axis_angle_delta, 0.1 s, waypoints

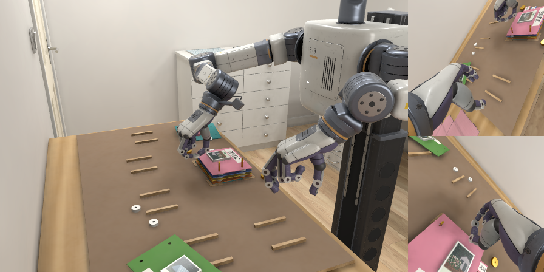R 530 -12 62, 1 0 -100, 98 21 1, 8, tips 17 29 107, 18 60 108, 6 44 65, -10 42 58, -21 41 52. L 440 350 147, 0 0 -100, -83 56 0, 58, tips 15 -10 124, 23 -83 125, 6 -83 125, -10 -40 66, -21 -39 60. Base. Camera 815 876 518, -31 -87 -39, -94 34 -2

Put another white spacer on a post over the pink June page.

right position: -4.8 2.5 1.4; rotation: 0.20 0.35 -0.92 2.3; gripper: 0.4; thumb: 0.0 0.1 -0.1; index: 0.1 -0.5 -0.2; middle: 0.0 0.0 0.0; ring: 0.0 0.0 0.0; little: 0.1 -0.1 0.0
left position: 0.0 0.0 0.0; gripper: 5.8; thumb: 0.0 0.0 0.0; index: 0.0 0.0 0.0; middle: 0.0 0.0 0.0; ring: 0.0 0.0 0.0; little: 0.1 0.0 0.0
base: 0.0 0.1 0.0
